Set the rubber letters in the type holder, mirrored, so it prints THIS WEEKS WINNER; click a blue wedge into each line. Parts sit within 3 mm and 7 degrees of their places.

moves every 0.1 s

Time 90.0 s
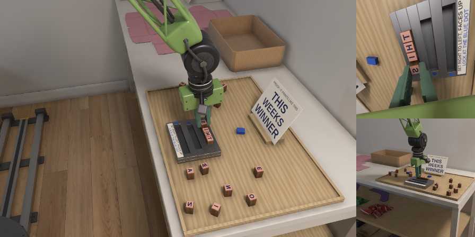C540 R517655419509600503403510476017e435506404

R499502498499500502500
R500504499499500504500
R501505499499500506500
R501505499499500505500
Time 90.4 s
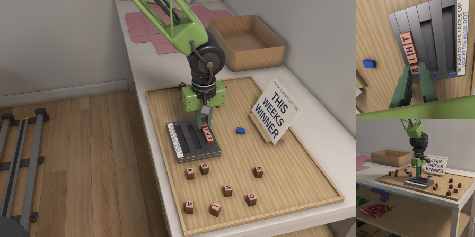C540 R517656419503600501403503476017e437508404

R501506498499500504500
R500504498499500503500
hold
R500500500
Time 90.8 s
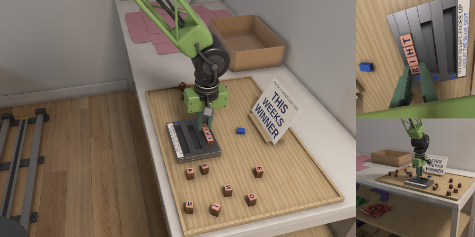C540 R517658418500600500403500476017e439511404

hold
R500500500500500500510
R500500500500500500508
hold
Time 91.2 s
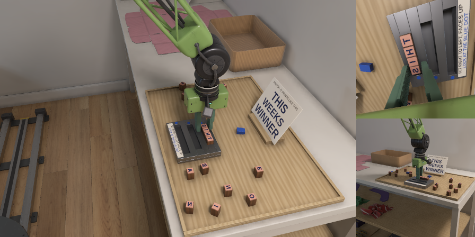C540 R517658418500600500403499476027e439511404

hold
hold
R500496501
R500489501
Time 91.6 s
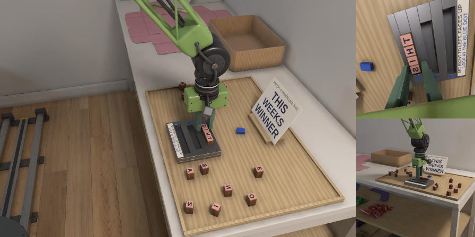C540 R517656419499600500403499476025e438510404

R498483507500497500500
R496481517500493500505
R491486532500488500500
R487493545500483500500
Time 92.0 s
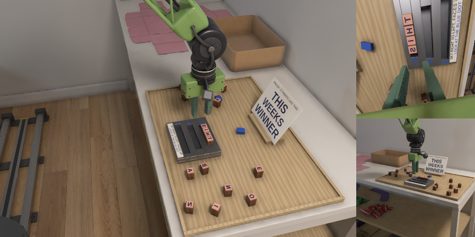C540 R514650428500600500407500463030e434506408

R485498555500480500500
R484500559500478500500
R484502556501479500500
R486506549501482500500
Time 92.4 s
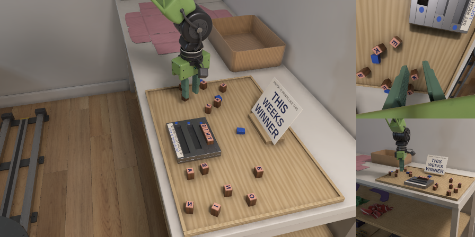C540 R507650452500600500423500436030e430506423

R490509534500487500500
R494508520500493500500
R497505509501497500500
hold
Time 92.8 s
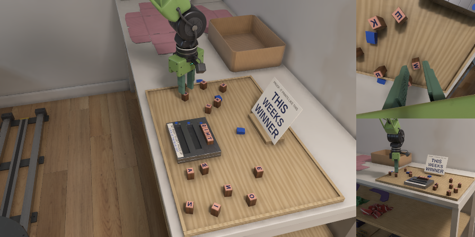C540 R504653460500600500430500429030e429508429

R500501500
hold
hold
R500505499
R500513499499499500500
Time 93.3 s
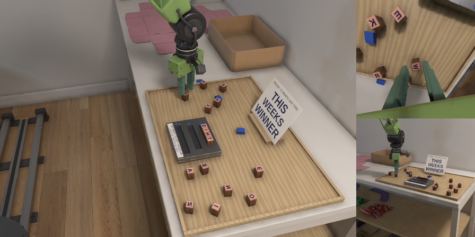C540 R504654460500600500430500429030e429508429

R500517500
R500514501500500500481
R500507500
hold
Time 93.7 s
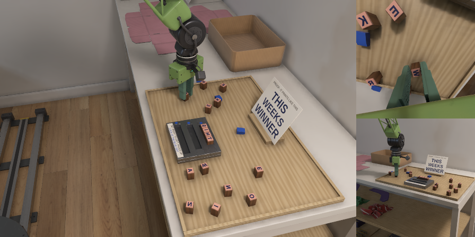C540 R504660460500600500430500429018e432511431

hold
hold
hold
R500500500500500500493
R500495499500498500504
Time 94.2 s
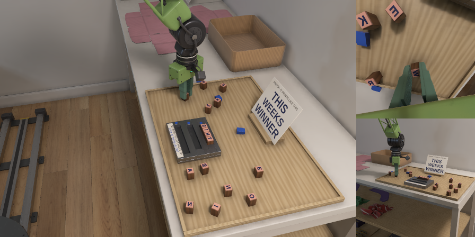C540 R504659460500600500430500428017e432511431

R500489497500496500500
R501482491500490499500
R502479485500481499500
R502482478500473499500
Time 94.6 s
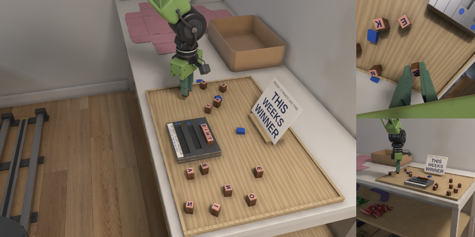C540 R505652455501600500447501415017e429507427

R503491474500467499500
R504497472500464499500
R503500471499463499500
R503500471499463498500
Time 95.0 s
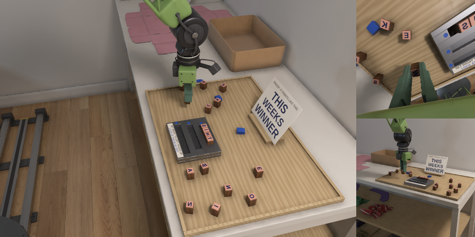C540 R506650443503600501498501400017e429504419

R503500472499463498500
R503500472499464499500
R503500472498465498500
R504500472498465498500
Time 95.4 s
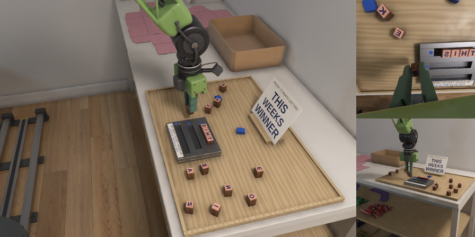C540 R508650431505600501550499413017e429502412

R503499473498464498500
R503500472498464498500
R503499472498465498500
R503500472498465499500
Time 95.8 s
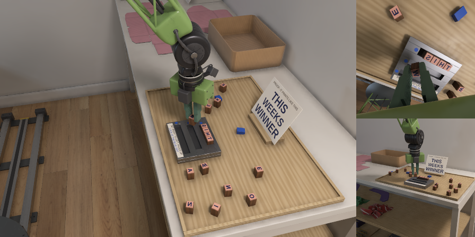C540 R510650419507600502587495450017e430501404

R503500473497464498500
R503500473497464498500
R503500473497465498500
R503501474497468498500
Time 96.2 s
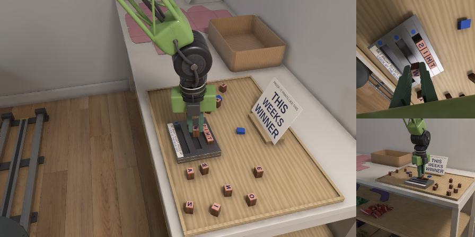C540 R511650409509600502600492495017e430500397

R502503480498475498500
R502506487498482499500
R501508493499490500500
R500507498
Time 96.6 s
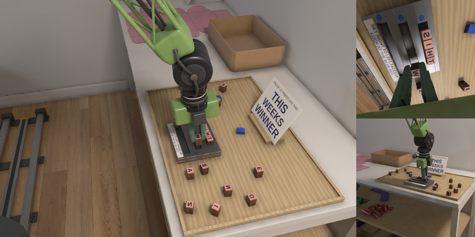C540 R512652402510600502597490523017e432501393

hold
hold
hold
R500501500
R500503500500500499500
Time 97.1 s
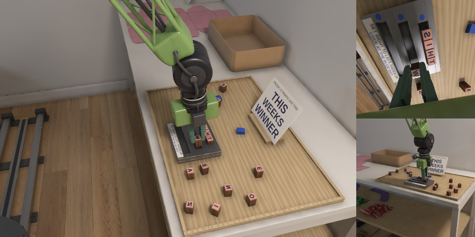C540 R512653402510600502597490524017e432501393

R500504499
R499503499500500500500
R499502499500500501500
R499503499499500503500
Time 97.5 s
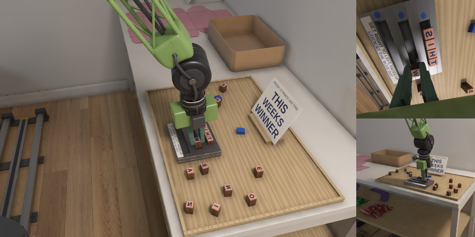C540 R512655402510599502597490524017e433502393

R500504498499500506500
R500506498499500506500
R500506498499500504500
R500505499499500503500
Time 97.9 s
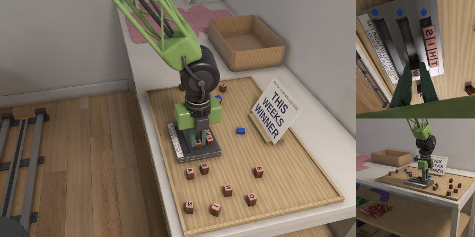C540 R512657401502600501597497524017e436505393

R500503499
R500501499500500501500
hold
hold
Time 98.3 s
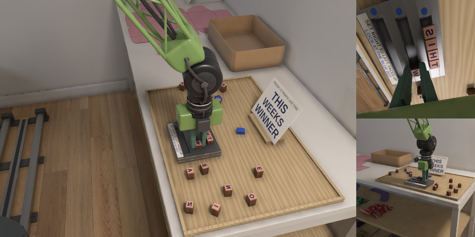C540 R512658401500600500597500524017e437506393

R500500500
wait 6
R500500500
R500500500500500500510
R500500500500500500508
hold
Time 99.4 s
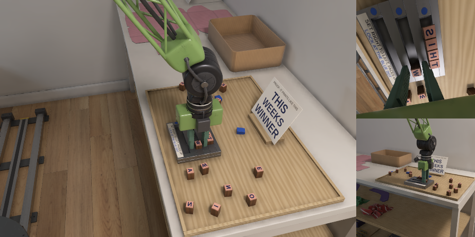C540 R512658401500600500597500524025e437506393

hold
R500499500
R500494500
R501488499
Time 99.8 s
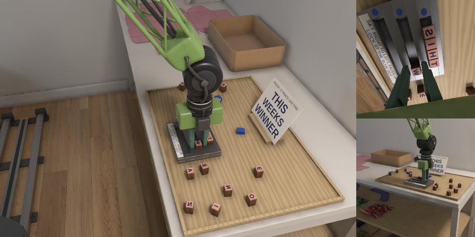C540 R512656401500600500597500524025e436506393

R504486497
R510488493500500500505
R522494486
R534498479
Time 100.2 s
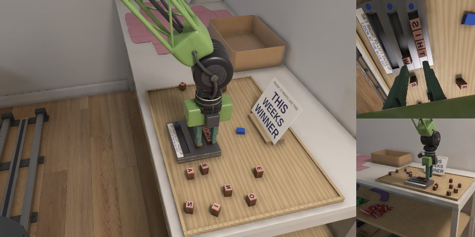C540 R519651397500600500597500524030e436505391

R545501472500501501500
R551500469
R553501468500501500500
R549501471
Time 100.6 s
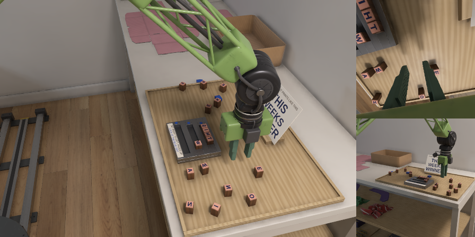C540 R540652384499600500597501522030e447518383

R538501476
R525503484499501499500
R512503492
R504504498
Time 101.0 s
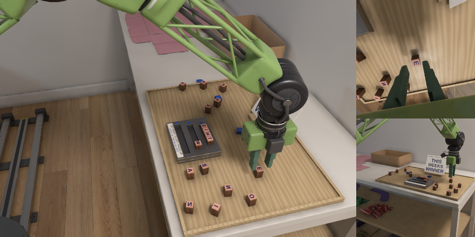C540 R550653378500600500598501521030e453527379

hold
hold
hold
R501508500
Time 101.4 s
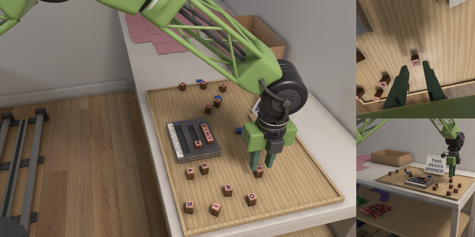C540 R550653378500600500598500521030e453527379

R501516500
R501517500
R500510501501500500481
R500505501
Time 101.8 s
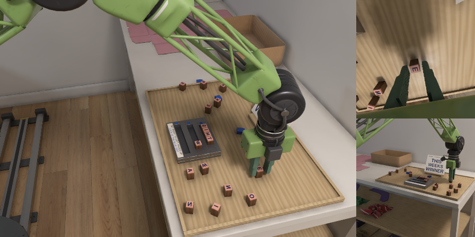C540 R550659378500600500598500521023e455530379

hold
hold
hold
R500500500500500500493
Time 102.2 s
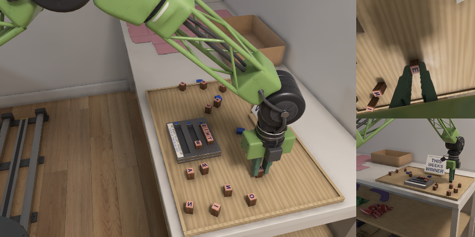C540 R550659378500600500598500521017e455531379

R499499500500500500504
R498492500500502500500
R497484502500506500500
R494475505500515499500
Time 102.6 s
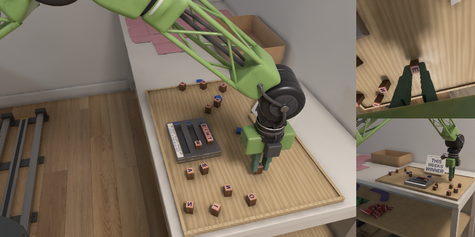C540 R549655379500600501599500515017e454528379

R490472508500525499500
R485476510500532499500
R484485512501536500500
R483493513501538500500
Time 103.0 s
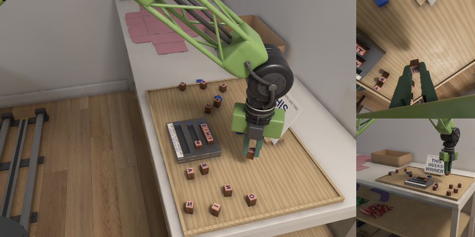C540 R543646384502600501594499466017e447518382

R484497512501539499500
R484500513502539499500
R483500513502539499500
R483499512502539499500
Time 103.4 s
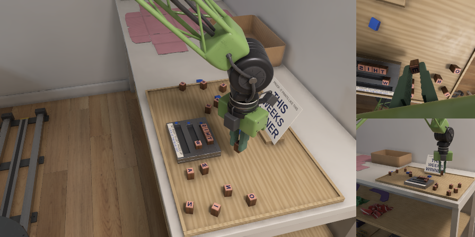C540 R535646389504600501560499420017e442512385

R483500512502539500500
R484500512502538500500
R483499513502538499500
R483499513503539499500
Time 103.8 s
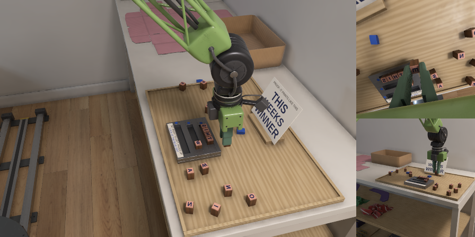C540 R528646394506600502506501400017e438507388

R483501513503539500500
R484500512503539500500
R484499512503539499500
R483500512503538500500
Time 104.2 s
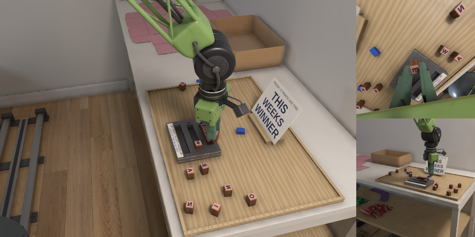C540 R521646399508600502450506414017e434503391

R483500513504538500500
R484500513504538500500
R483502512504538500500
R485507511503535500500
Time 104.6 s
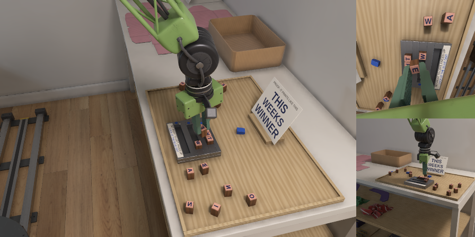C540 R515646404509600503415509449017e430499394

R488512509503527500500
R492516506502518500500
R496515502501509500500
R499511501500503500500
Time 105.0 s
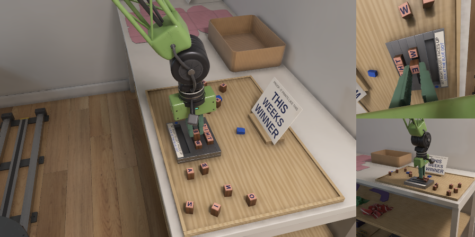C540 R511652407510599503404511476017e431500396

hold
hold
hold
hold
hold
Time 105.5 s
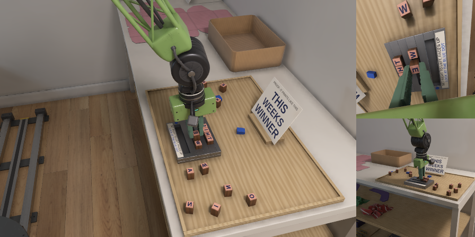C540 R511653407510599502403511476017e431501396

R500502499
R500504499
R499505499
R498502499
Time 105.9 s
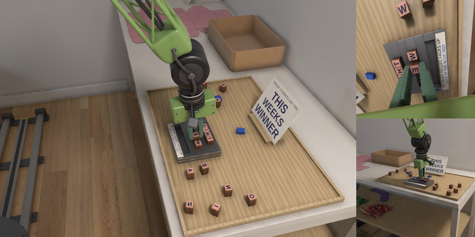C540 R511655407510599502403510476017e432502396

R499502498500501502500
R500503498499501505500
R501505498499500506500
R501505498499499505500
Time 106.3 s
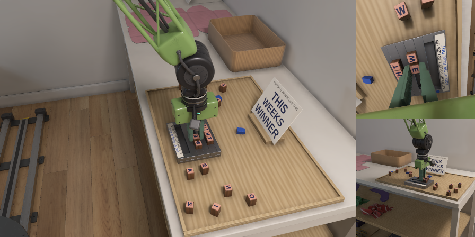C540 R511656406505600501403505477017e434504396

R501505498499500504500
R500505499499500503500
R500503499
hold
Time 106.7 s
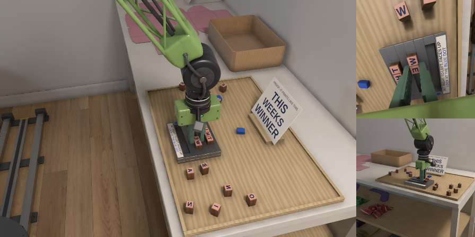C540 R511657405500600500403500476017e436506396

hold
R500500500
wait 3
R500500500500500500510
R500500500500500500508
hold
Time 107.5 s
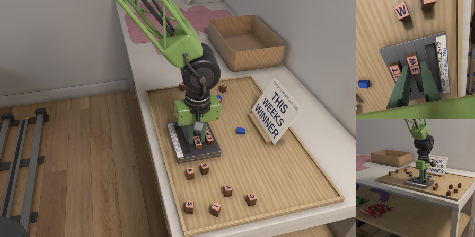C540 R511657405500600500403500476025e436506396

hold
R500498500
R500494499
R501489500
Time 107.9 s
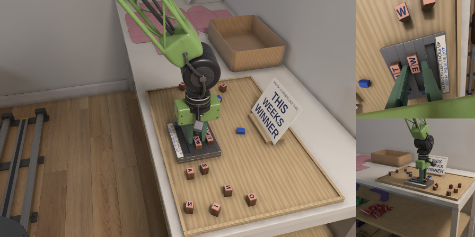C540 R511657405500600500403500476025e436505396

R502487504500499500500
R505489513500497500505
R510494526500495500500
R516499539500492500500
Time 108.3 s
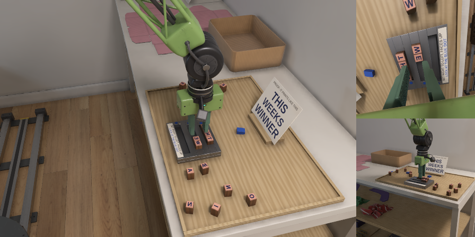C540 R513652411501600500404501472030e434504399

R520501552500489500500
R523500558500487500500
R523500561500487500500
R523501560500487500500
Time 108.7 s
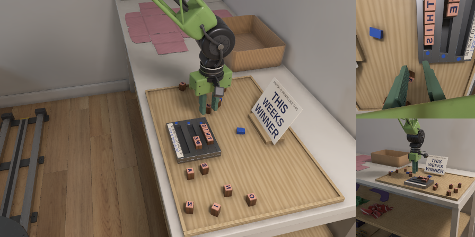C540 R522652435500600500410500455030e438512413

R523500561500487500500
R524500560500487500500
R523500558500487499500
R521500552501488499500
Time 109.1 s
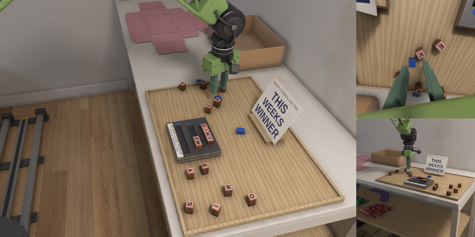C540 R532652461500600499421500439030e442523429

R515501540501491500500
R510504526501494500500
R505504513
R502503504
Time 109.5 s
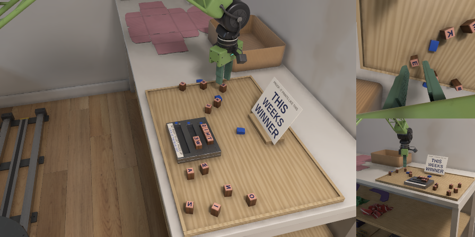C540 R536653474500600500427500431030e444531436

hold
hold
hold
R500508499499500500500
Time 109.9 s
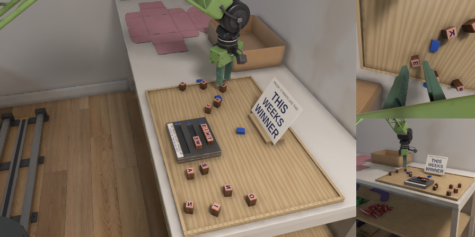C540 R537653474500600501427500431030e444531436

R499516499499499500500
R499517500
R500510500500500500481
R500504500
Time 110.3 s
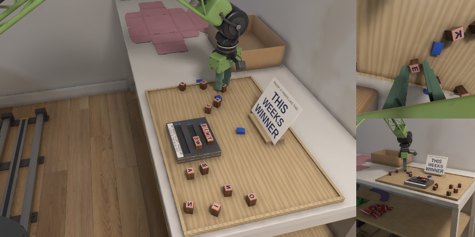C540 R536659473500600500428500431027e446534437

R500502500
hold
hold
R500500500500500500493
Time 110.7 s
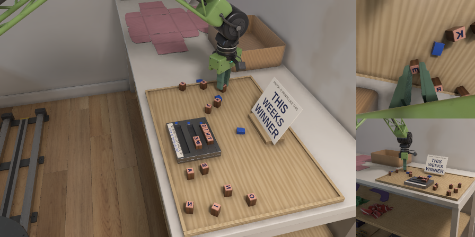C540 R536659473500600500428500431017e446534437

R500499500500500500504
R500493500
R499485498
R495477489500503499500
